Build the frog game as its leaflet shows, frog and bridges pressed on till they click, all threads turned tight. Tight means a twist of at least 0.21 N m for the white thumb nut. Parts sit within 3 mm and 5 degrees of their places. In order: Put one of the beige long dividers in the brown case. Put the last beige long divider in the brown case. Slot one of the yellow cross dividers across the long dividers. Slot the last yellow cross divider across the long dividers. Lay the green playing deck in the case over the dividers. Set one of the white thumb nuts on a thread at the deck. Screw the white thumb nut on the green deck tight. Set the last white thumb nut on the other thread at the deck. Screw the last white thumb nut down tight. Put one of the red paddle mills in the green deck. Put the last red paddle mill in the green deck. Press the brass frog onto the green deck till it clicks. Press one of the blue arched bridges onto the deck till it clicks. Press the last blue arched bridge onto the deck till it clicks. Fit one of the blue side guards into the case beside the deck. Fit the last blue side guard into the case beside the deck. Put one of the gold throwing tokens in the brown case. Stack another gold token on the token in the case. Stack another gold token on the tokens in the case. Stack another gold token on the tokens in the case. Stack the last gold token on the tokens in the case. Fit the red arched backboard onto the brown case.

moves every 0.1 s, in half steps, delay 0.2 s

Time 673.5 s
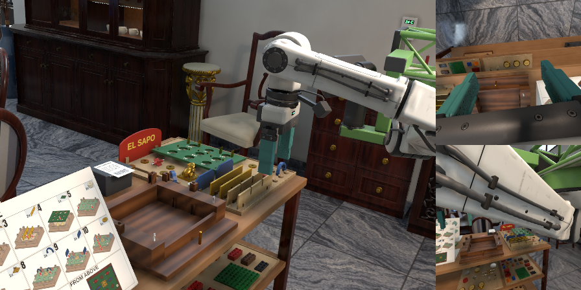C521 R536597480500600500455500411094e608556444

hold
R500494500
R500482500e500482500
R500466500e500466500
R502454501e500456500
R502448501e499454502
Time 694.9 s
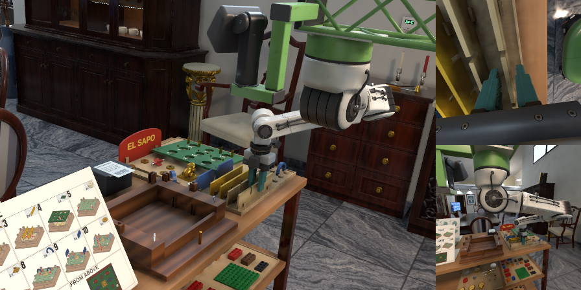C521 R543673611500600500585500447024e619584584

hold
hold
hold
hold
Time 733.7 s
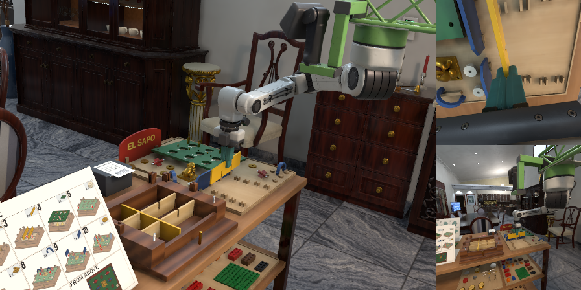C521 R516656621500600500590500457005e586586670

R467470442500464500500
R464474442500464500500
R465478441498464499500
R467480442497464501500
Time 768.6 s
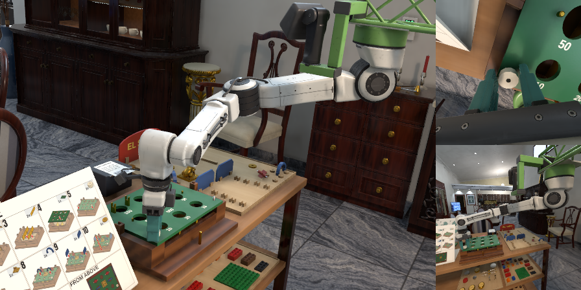C521 R471659506500600500482499598034e521585574

R500498500500438500500
hold
hold
R502500501500500500500
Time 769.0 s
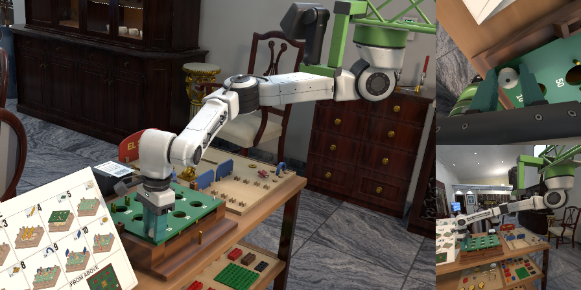C521 R471659506500600500432499573034e521583574

hold
R500500500500500500485
hold
hold
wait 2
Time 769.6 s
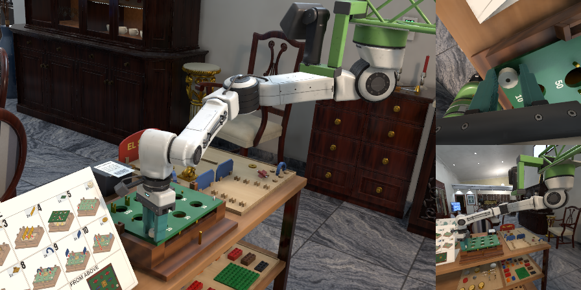C521 R472660506500600500432500573033e521584574

hold
R499498502500508500500
R499498502500544500493
R499498502500582500504e500502500
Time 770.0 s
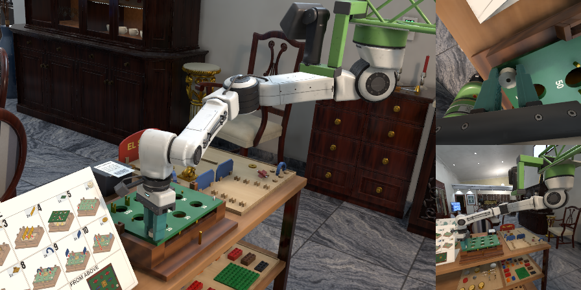C521 R472660506500600500432500574025e521584574

R499498502500600500500
R500498500500604500500
R500498500500606500500e502504501
R500498500500606500500
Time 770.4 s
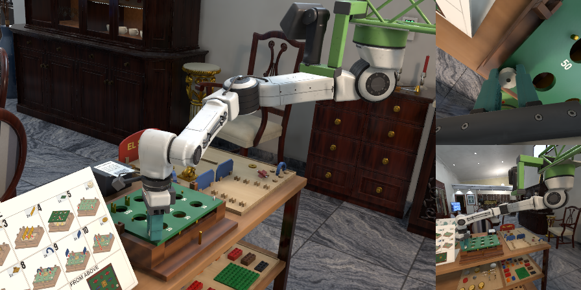C521 R472660506500600500486500599025e521585574

R500498500500604500500
R500498500500604500500e502506501
R500498500499606502500
R500498500501606503500
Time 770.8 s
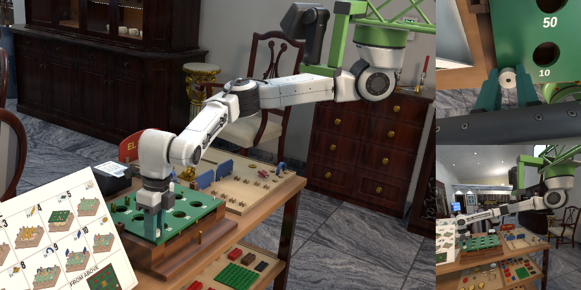C521 R472660506500600500560500580025e522587574

R500498500500604500500e501506498
R500498500500604500500
R500498500499606502500
R498498499499606502500e502508501
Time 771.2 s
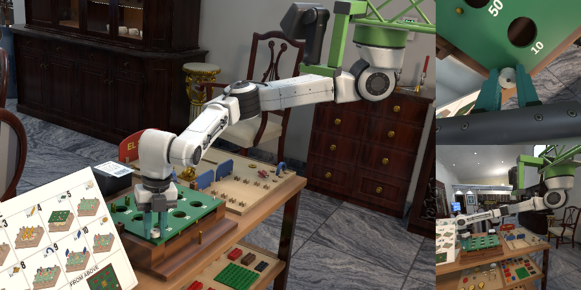C521 R472660506500600500599500514025e522589574

R498498499500604500500
R498498499500604500500
R498498499501606503500e503510499
R498498499501606503500
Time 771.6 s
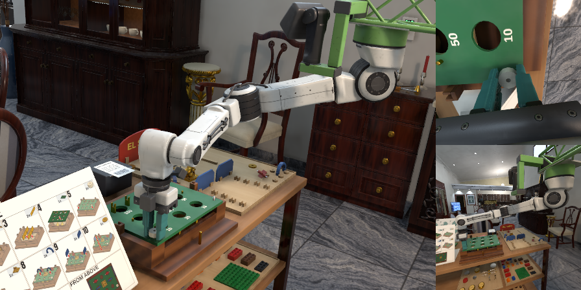C521 R472660506500600500580500440025e523591574

R497498501500604500500
R497498501499604502500e502508501
R497498501501604503500
R497498501500606500500
